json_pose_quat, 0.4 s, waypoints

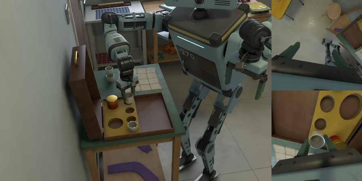R 447 -155 86, -1 -1 -100, 100 -3 -1, 48. L 354 416 405, 0 0 -100, 0 -100 0, 110. Base. Camera 1104 803 998, -47 -64 -60, -78 63 -6
{"right": {"position": [0.447, -0.155, 0.086], "rotation": [0.002, -0.717, -0.697, 0.006], "gripper": 0.048}, "left": {"position": [0.354, 0.416, 0.405], "rotation": [0.000, -1.000, -0.001, 0.000], "gripper": 0.110}, "base": [0.000, 0.000, 0.000]}

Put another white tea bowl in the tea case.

{"right": {"position": [0.493, -0.076, 0.081], "rotation": [0.003, -0.717, -0.697, 0.004], "gripper": 0.042}, "left": {"position": [0.354, 0.416, 0.404]}}
